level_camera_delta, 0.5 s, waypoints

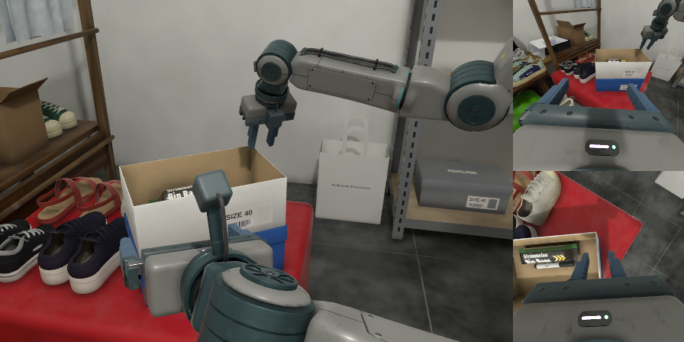R 10 373 941, -15 93 35, 92 0 39, 36. L -81 282 410, -38 27 88, 92 9 37, 110. Camera 638, 0 43 90, 100 0 0

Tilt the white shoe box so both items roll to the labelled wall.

R490551518500500500500 L500500500500500500500
